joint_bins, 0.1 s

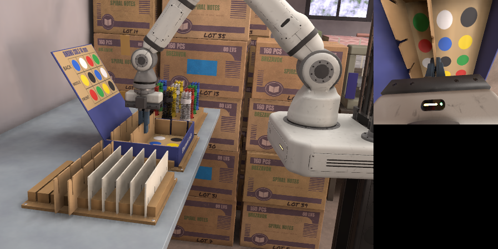R joints 9 39 108 0 33 92, 569 -79 60, -1 0 -100, -98 18 1, 2. Torso joints 543. Base. Camera 458 1178 447, -2 -96 -28, -100 1 4

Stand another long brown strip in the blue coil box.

128 128 128 129 128 127 29 128 128 128 128
